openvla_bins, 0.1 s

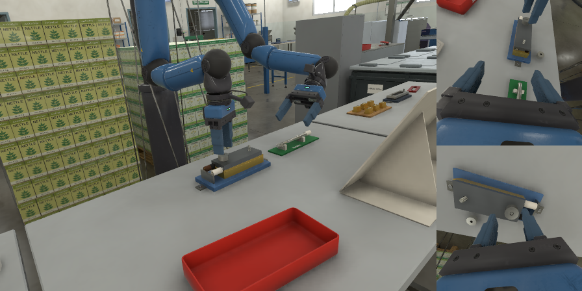R 14 2 826, 8 93 35, -43 35 -83, 49. L 235 -86 926, -57 78 -27, -65 -22 73, 94. Base. Camera 390, -8 -93 -35

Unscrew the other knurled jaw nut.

128 134 130 129 129 128 132 128 128 128 128 128 128 255 128 128 128
